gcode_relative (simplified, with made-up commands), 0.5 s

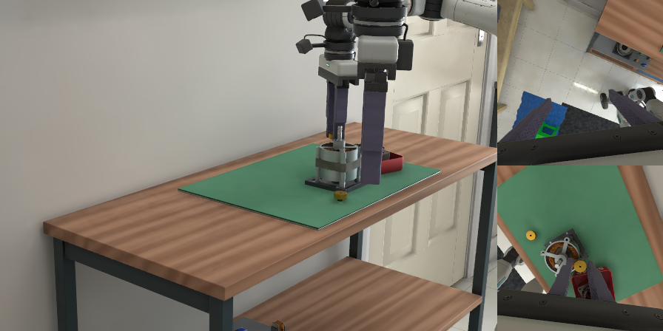R 470 -239 906, 0 1 -100, 37 -93 0, 32. L 408 447 1045, 0 0 -100, 0 -100 0, 128. Base. Camera 432 1514 1343, 12 -95 -28, -99 -13 2

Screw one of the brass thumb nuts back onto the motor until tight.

T1 G91 G1 X0.0 Y0.0 Z0.0 A0.1 B0.0 C9.7 S0.0
